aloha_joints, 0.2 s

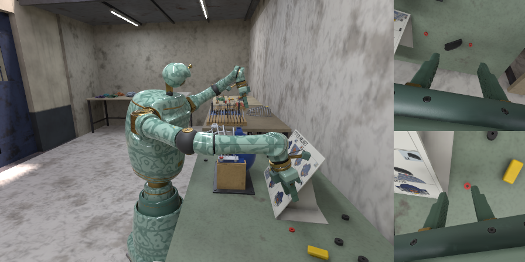R joints 97 30 -80 46 -116 84 -41, 734 -286 903, 32 20 -93, 51 -86 -1, 38. L joints 142 69 -97 111 149 -131 105, 460 360 1118, 25 6 -97, -26 97 0, 63. Torso joints 236. Base. Camera 689 -1061 1327, -36 90 -26, 93 37 -2
[2.473, 1.196, -1.690, 1.945, 2.609, -2.289, 1.840, 0.57, 1.691, 0.525, -1.390, 0.794, -2.031, 1.467, -0.716, 0.35, 0.236, 0.000, 0.000, 0.000]

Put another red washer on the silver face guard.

[2.473, 1.196, -1.690, 1.945, 2.610, -2.289, 1.841, 0.57, 1.607, 0.505, -1.360, 0.768, -2.075, 1.308, -0.517, 0.35, 0.236, 0.000, 0.000, 0.000]
